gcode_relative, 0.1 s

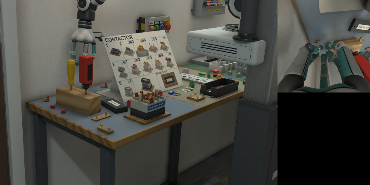R 629 335 155, -6 19 -98, -50 84 19, 16, tips 0 -16 147, 21 -7 147, 9 13 147, -9 13 147, -22 -7 147. Base. Camera -649 1371 548, 64 -71 -30, -73 -68 4

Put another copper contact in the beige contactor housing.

G91 G1 X2.3 Y-11.1 Z-5.5 A0.9 B0.0 C-1.4 S15.2
